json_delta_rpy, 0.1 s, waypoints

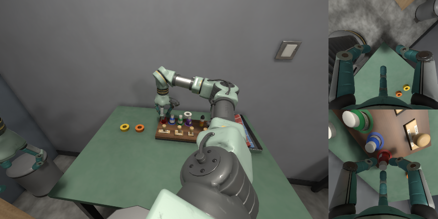R 370 -601 82, 1 -7 -100, 61 79 -5, 32, tips 0 -25 146, 20 12 146, -21 12 146. L 533 -41 183, 16 13 -98, 98 6 17, 67, tips 0 41 146, 36 -21 147, -36 -21 146. Base. Head -60 34. Camera 69 -80 534, 41 -71 -57, -87 -50 0

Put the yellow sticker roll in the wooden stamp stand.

{"right": {"position": {"x": 0.1, "y": 0.1, "z": 0.0}, "grip": 0.26, "thumb": {"thumb_x": 0.0, "thumb_y": -1.8, "thumb_z": 1.0}, "index": {"index_x": 2.6, "index_y": 1.2, "index_z": 0.7}, "middle": {"middle_x": -1.5, "middle_y": 1.0, "middle_z": 0.0}}, "left": {"position": {"x": -0.7, "y": 0.1, "z": 0.3}, "thumb": {"thumb_x": 0.0, "thumb_y": 1.6, "thumb_z": -0.6}, "index": {"index_x": 0.1, "index_y": -0.1, "index_z": -0.1}, "middle": {"middle_x": -0.1, "middle_y": -0.2, "middle_z": 0.1}}, "base": {"forward": 0.8, "left": 0.1, "turn_left": 0.0}, "head": {"pan": 0.2, "tilt": 0.0}}
